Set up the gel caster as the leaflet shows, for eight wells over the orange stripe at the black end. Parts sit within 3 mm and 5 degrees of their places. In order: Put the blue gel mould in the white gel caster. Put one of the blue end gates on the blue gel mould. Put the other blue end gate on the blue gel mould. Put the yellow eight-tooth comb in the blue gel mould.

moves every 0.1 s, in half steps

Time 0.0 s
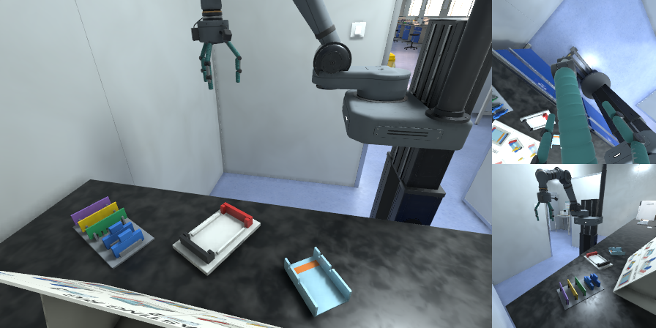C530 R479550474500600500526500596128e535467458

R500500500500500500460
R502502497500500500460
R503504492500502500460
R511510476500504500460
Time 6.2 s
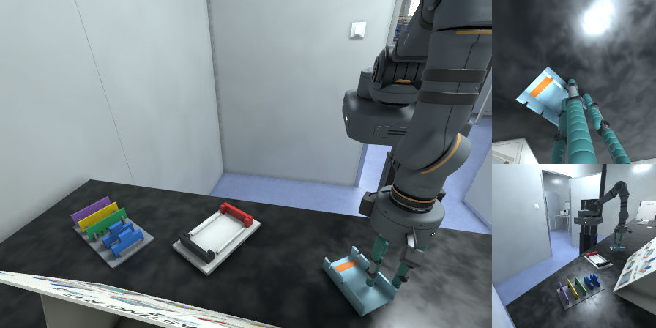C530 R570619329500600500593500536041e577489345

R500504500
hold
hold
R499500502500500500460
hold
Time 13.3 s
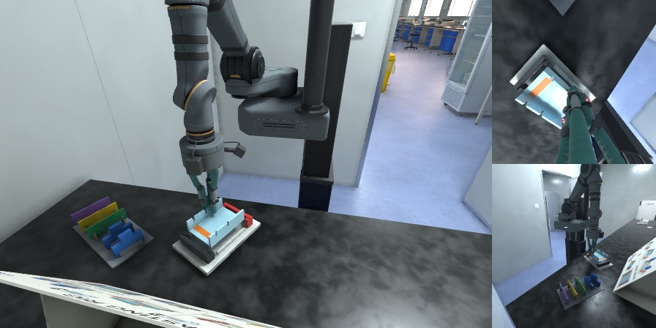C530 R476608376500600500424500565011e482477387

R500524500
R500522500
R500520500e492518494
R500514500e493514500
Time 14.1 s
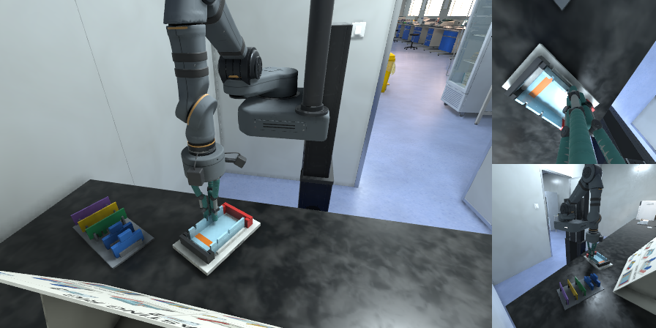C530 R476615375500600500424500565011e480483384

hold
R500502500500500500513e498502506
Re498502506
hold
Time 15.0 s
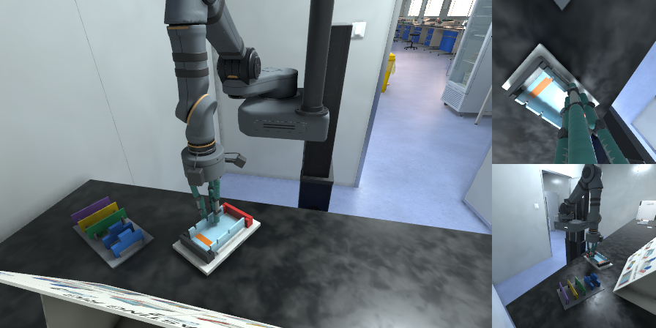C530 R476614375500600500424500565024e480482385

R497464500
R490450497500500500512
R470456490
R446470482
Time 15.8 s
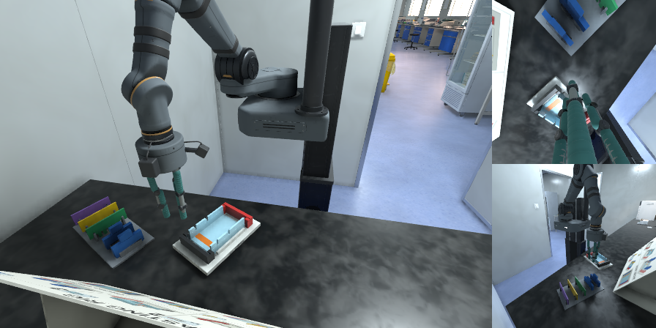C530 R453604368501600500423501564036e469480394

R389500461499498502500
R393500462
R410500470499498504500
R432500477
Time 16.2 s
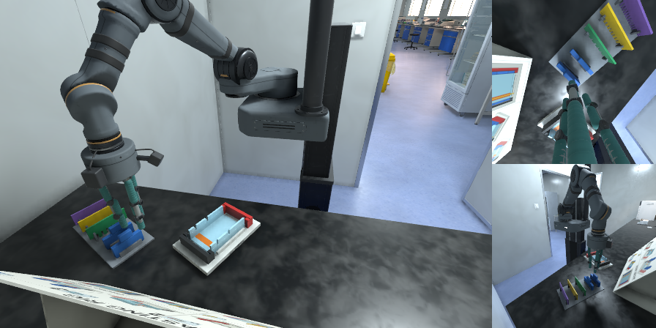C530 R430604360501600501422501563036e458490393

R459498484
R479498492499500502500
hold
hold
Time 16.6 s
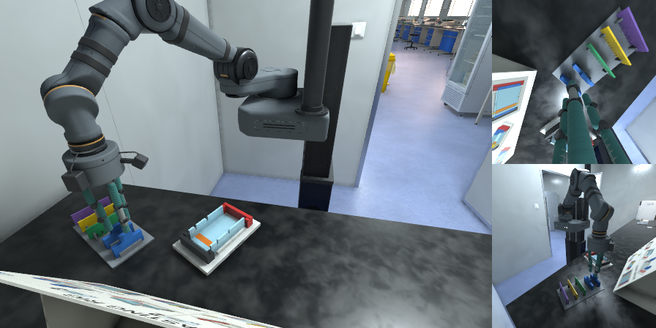C530 R424603358501600501422500563036e455494392

hold
hold
hold
R500506497
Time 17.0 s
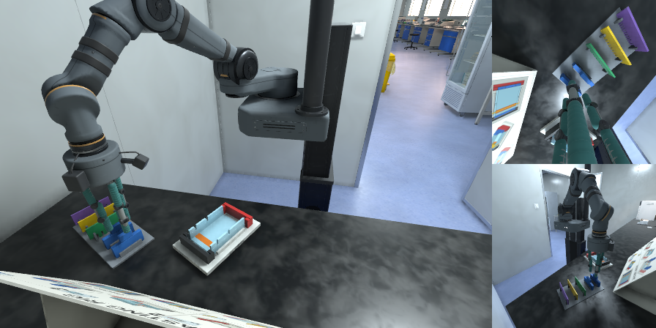C530 R424603358500600500422500563036e455493392

R502510494
R502520494
R502528497
R500530500
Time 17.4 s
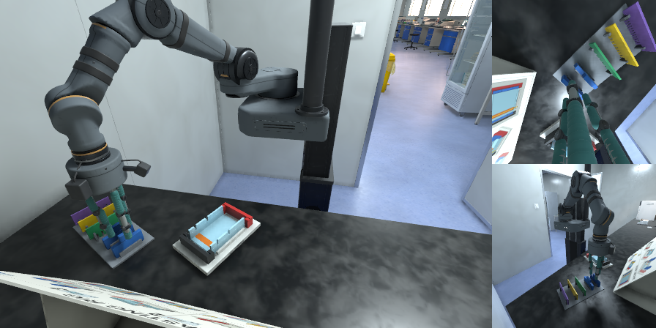C530 R424608357500600501422500563036e455496391

R500526500
R500522500
R500518500
R500514500
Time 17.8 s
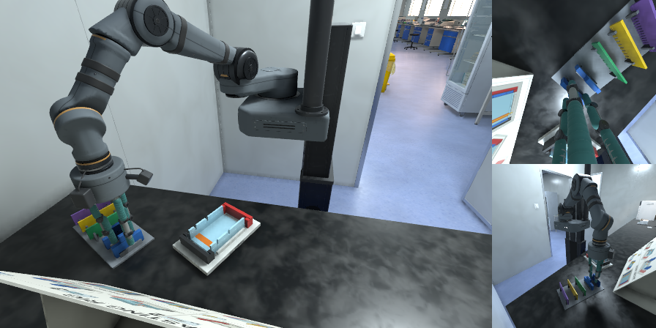C530 R424613357500600500422500563036e454499389

R500508500
R500504500
hold
hold
R500500500500500500464
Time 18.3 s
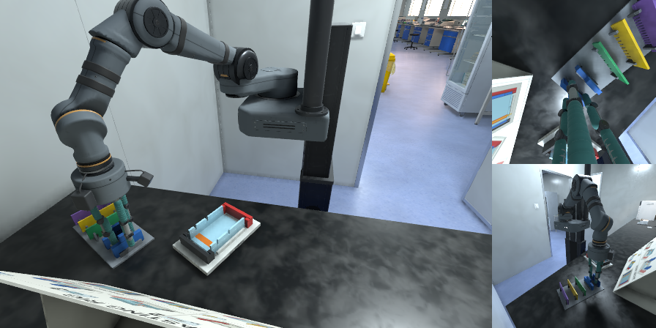C530 R424614357500600500422500563036e453500389

hold
hold
hold
hold
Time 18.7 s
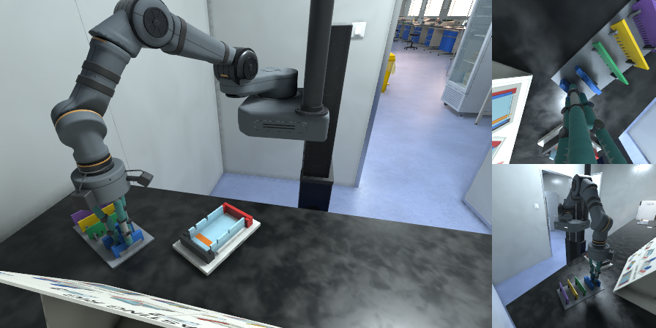C530 R424614357500600500422500563019e453500389

hold
hold
hold
hold
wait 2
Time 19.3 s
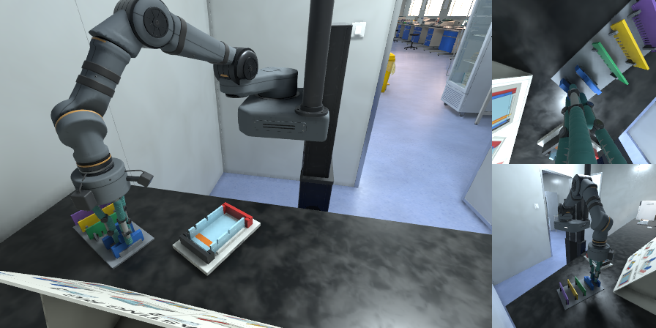C530 R424614357500600500422500563018e453500389

R501492498
R501482498
R502460501
R502440501
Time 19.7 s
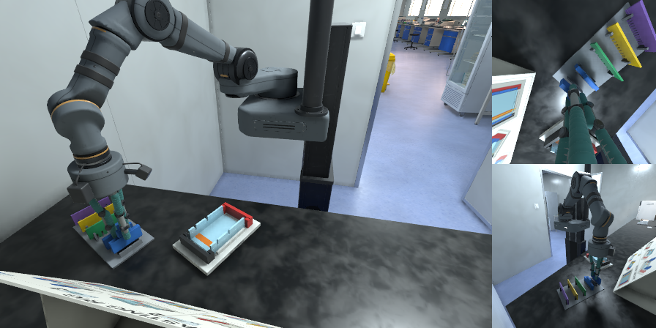C530 R424608357500600500422500562018e454497390

R503434502500498500500
R509440504500492500500
R528462509501480498500
R554484515503466500500
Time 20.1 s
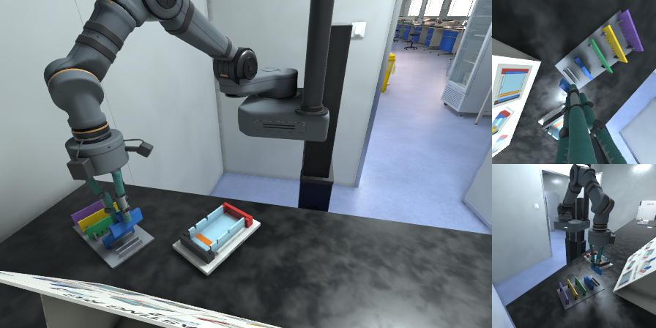C530 R429597359500600500415500553018e459488394

R580496523502448501500
R601498529501434498500
R613498533501428498500
R615500534501424498500
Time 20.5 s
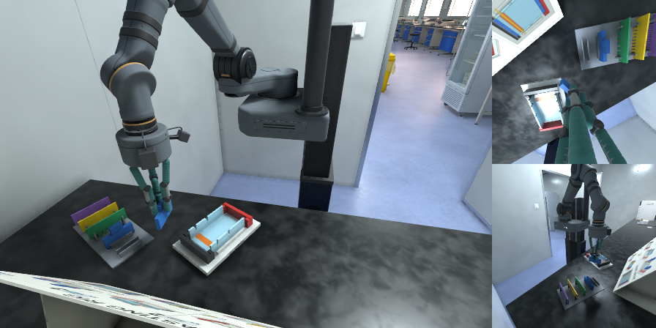C530 R452597365499600499400499505018e470478397

R618502534502422497500
R618504534502424497500
R616508532502426497500
R612510532501428498500
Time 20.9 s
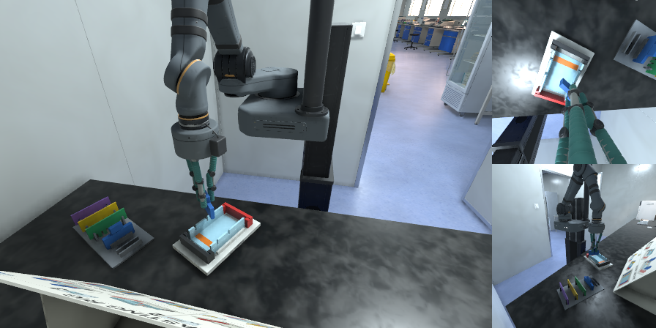C530 R477598372499600500414499449018e484472399

R595512527501438498500
R572512521501452498500
R543510513502472497500
R521506506502488497500
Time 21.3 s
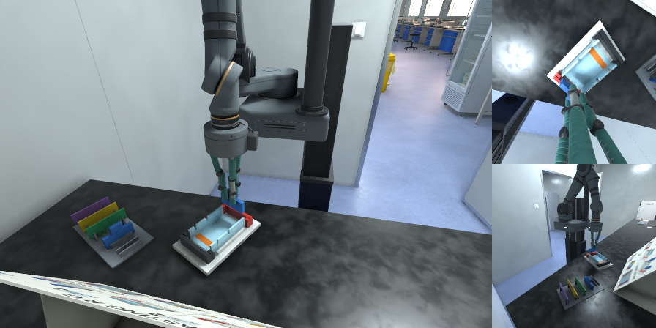C530 R491600376500600500434500425018e493471398

R507502500501496498500
hold
hold
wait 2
R500502500
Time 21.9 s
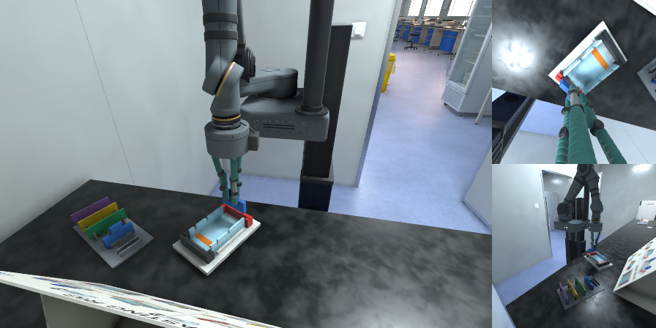C530 R491600376500600500435500424018e493471398

R502506501501500498500
R502512501
R499520502
R499522502
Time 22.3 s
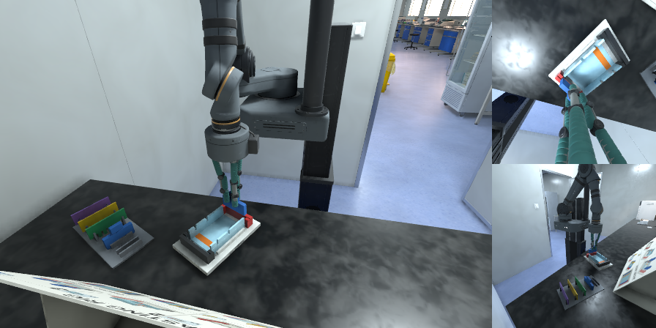C530 R491603376501600501435501424018e493473395

R500522500
R500522500
R501522498
R502520501
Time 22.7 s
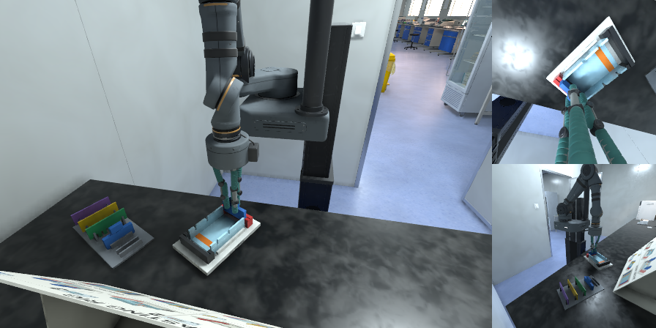C530 R491608376500600501435501424018e493477391

R502518501
R502514501
R502510501
hold
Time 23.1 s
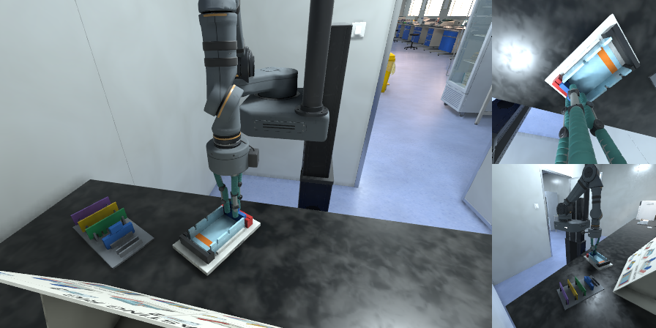C530 R491611376500600501435501424018e492480389

hold
R502502501500500500515
hold
hold
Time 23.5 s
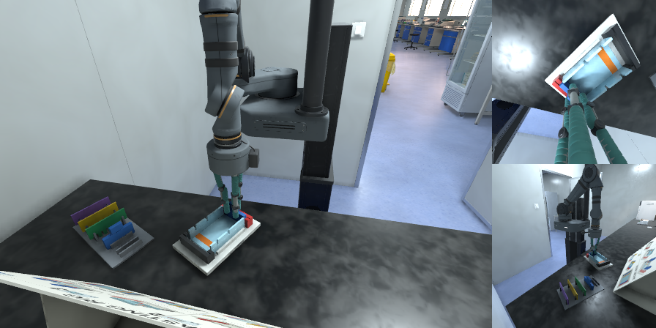C530 R491611376500600501435501424024e493480388

hold
hold
hold
hold
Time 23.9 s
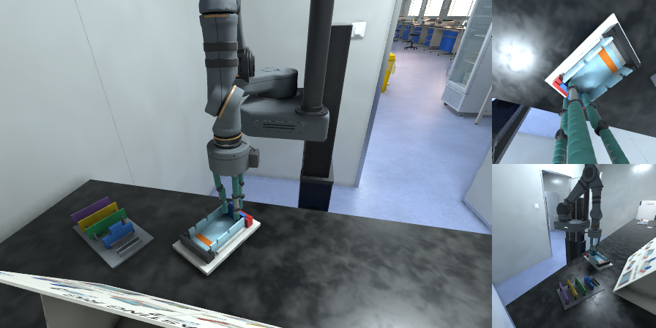C530 R491611376500600501435501424033e493480388

hold
R500492500
R500482500
R500466500
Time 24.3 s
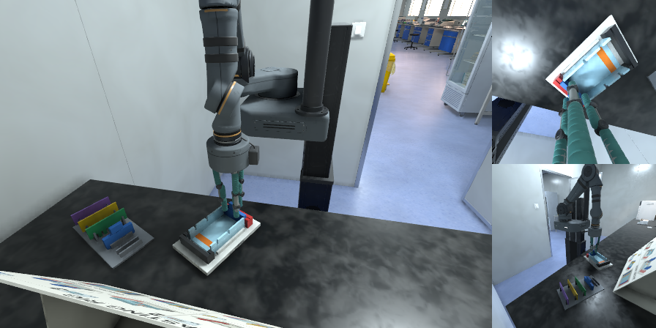C530 R491608376500600501435501424033e493478390

R496454499500502500503
R480460497500512500500
R460474493501522498500
R434490488501538498500
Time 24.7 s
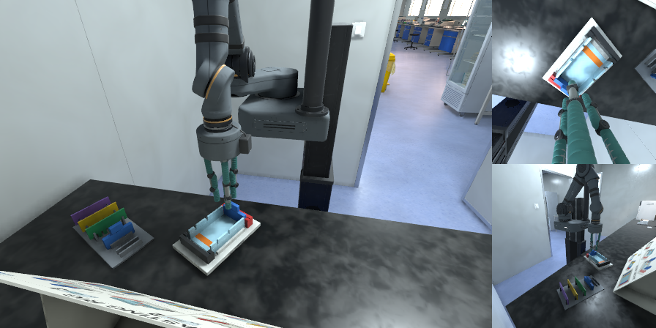C530 R485601375501600501426501433036e490473397

R409498484502552501500
R393500482502560501500
R386500482499566502500
R382500481499568502500
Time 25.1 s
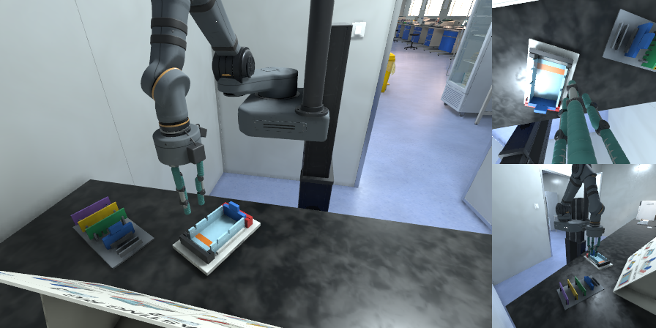C530 R462601372502600501403502475036e476476399

R382500481500568503500
R383502479500568503500
R383504479499568504500
R384506480499566504500
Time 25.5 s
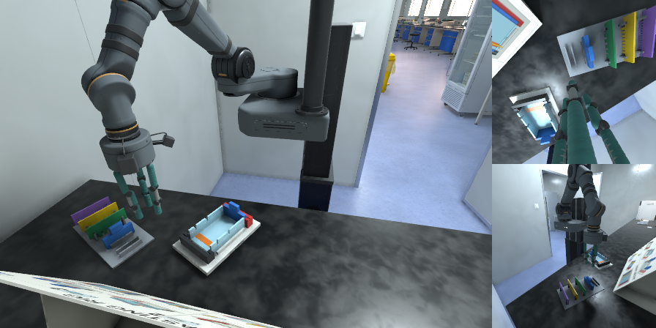C530 R435601368501600501404501527036e462483398

R392508481498564503500
R409510484498552503500
R431510488500540503500
R460508490500524503500
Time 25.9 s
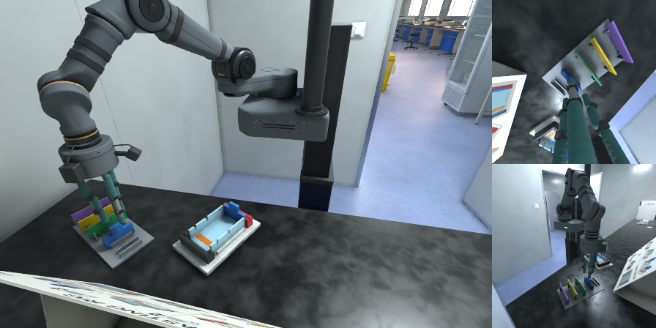C530 R417603365502600501420501560036e451494397

R480504493498510503500
R494502498498504503500
hold
hold
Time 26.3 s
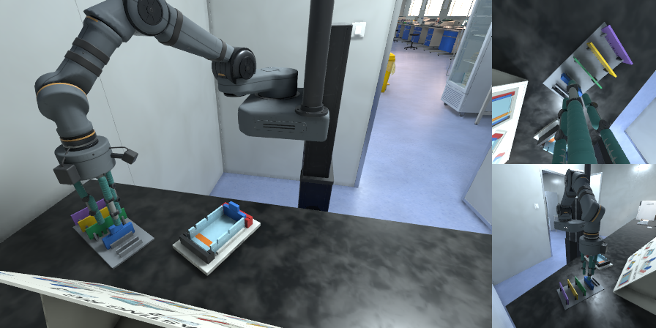C530 R416604365500600500422500563036e450495397

R500500497
hold
hold
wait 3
R503500500
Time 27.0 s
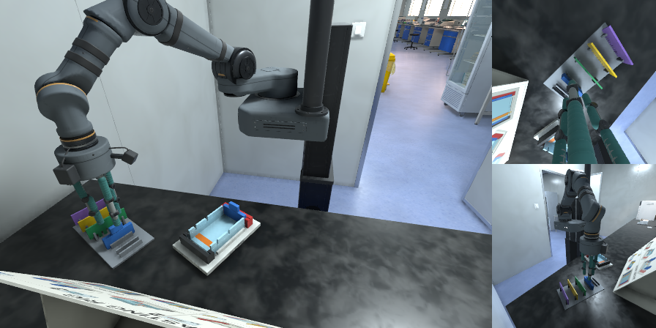C530 R416604364500600500422500563036e450495397

hold
hold
hold
R500504500
R500510500
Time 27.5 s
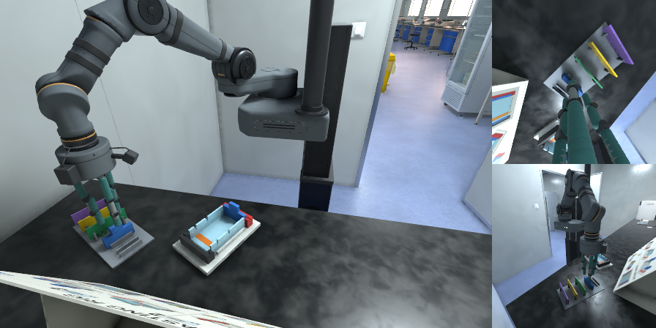C530 R416604364500600500422500563036e450495397

R500518500
R500526500
R500530500
R500528500
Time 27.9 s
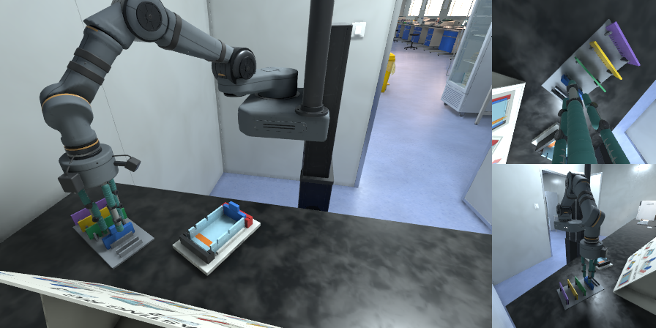C530 R416609364500600500422500563036e449498396

R500522500
R500518500
R501512498
R500508500
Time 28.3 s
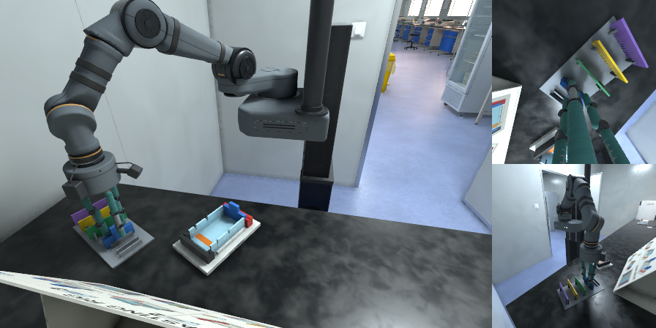C530 R416613364500600500422500563036e448501395

R500504500
R500502500
hold
R500500500500498500464
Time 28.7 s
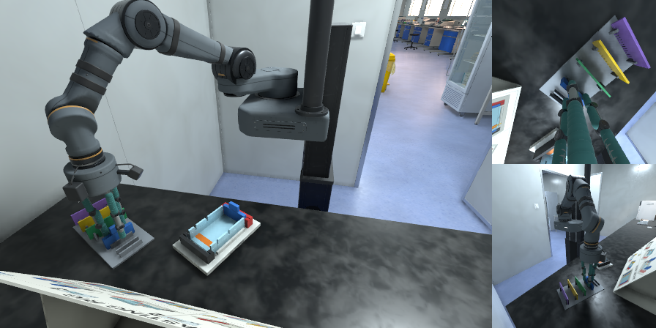C530 R416614364500600500422500563036e448501395

hold
hold
hold
hold
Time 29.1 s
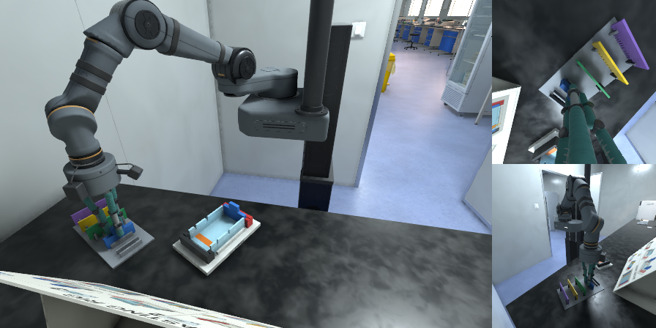C530 R416614365500600500422500562019e448501395

hold
hold
hold
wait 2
R502492497
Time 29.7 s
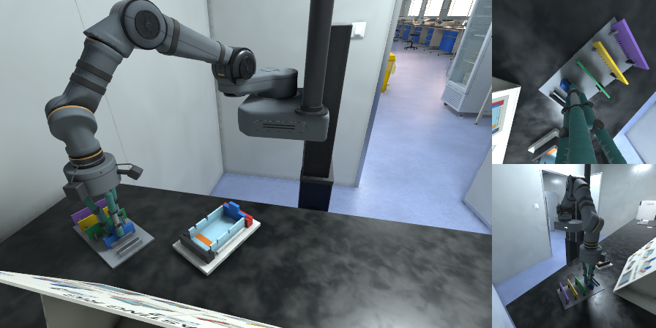C530 R416614364500600500422500562018e448501395

R502482497
R503460500
R504440498
R508428499501496498500
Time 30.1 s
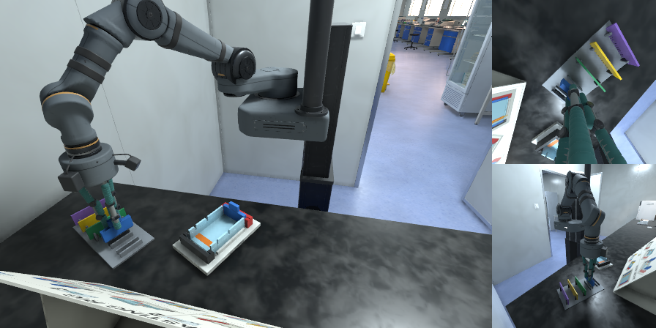C530 R416606364500600499421500562018e450496397

R517430498503486500500
R540448490503466500500
R565470484501448498500
R588486479500430500500
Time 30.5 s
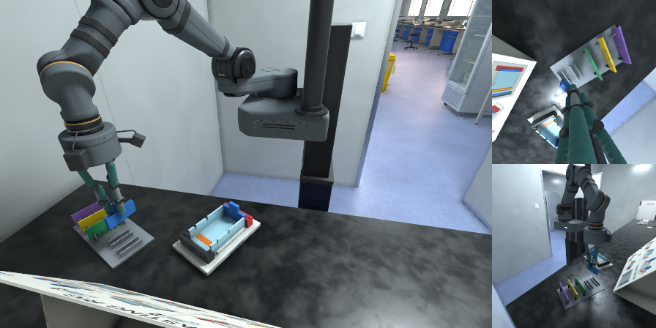C530 R425594362500600500409500541018e457487398

R602496477500418500500
R608500476501412498500
R609500475501412498500
R609502475501414498500
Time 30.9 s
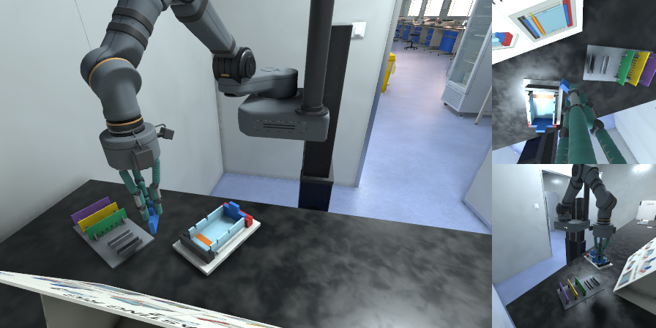C530 R448594356499600500403499476018e470481395

R605504477501416498500
R587506481501430498500
R566506485501446498500
R539504492500468497500
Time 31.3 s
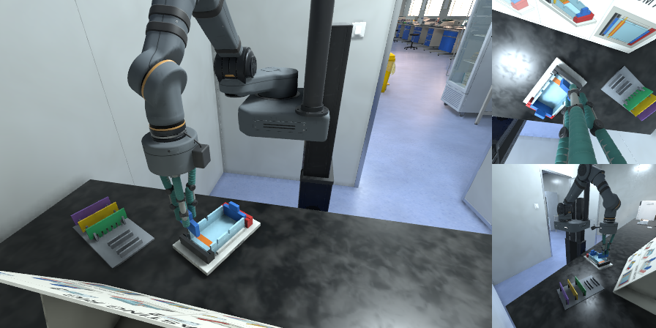C530 R468595352499600501430500429018e481479391

R518502496498484499500
hold
hold
hold
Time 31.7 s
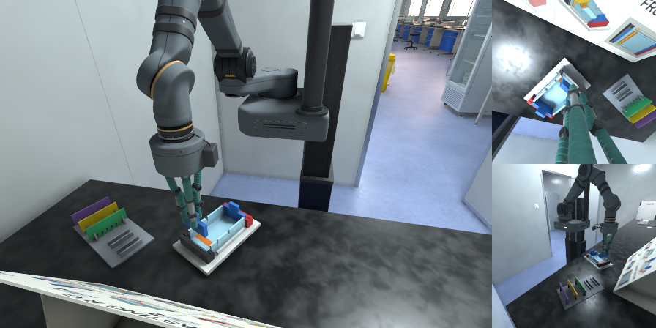C530 R470595351500600500435500424018e482479391

hold
R500500500
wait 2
R501506498501500498500
R501514498
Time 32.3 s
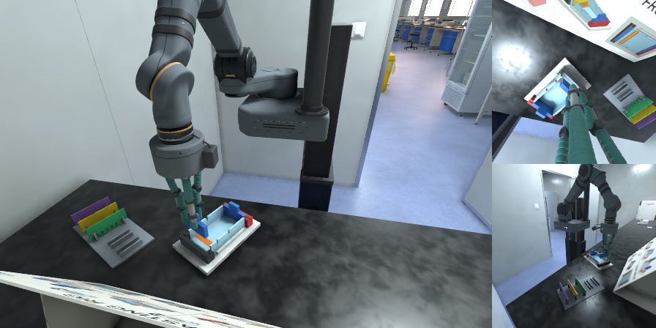C530 R470596351500600500435501424018e482480390

R500526497
R500534500
R500532500
R500526500
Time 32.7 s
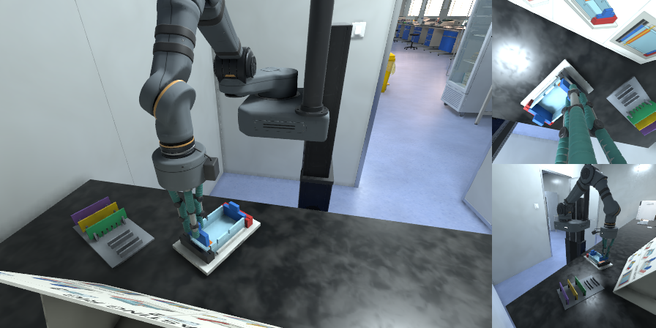C530 R470603351500600501435501424018e481483387

R500522500
R500520500
R500520500
R500520500
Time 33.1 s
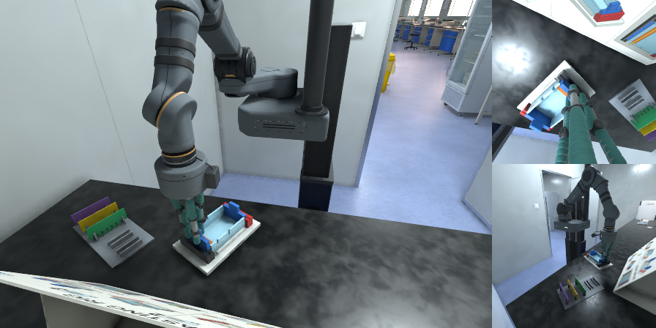C530 R470608351500600500435501424018e480486385

R500520500
R500518500
R500512500
R500508500
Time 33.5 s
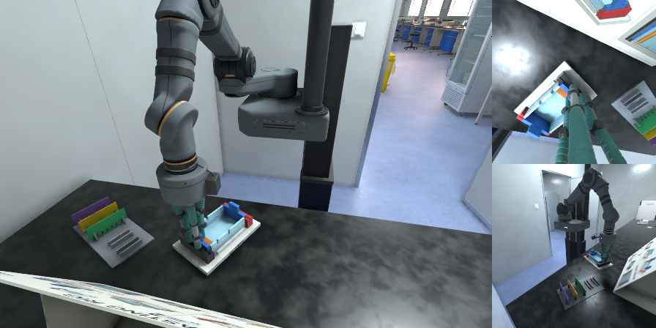C530 R470611351500600500435501424018e480489383

hold
hold
R500504500502500501515
hold
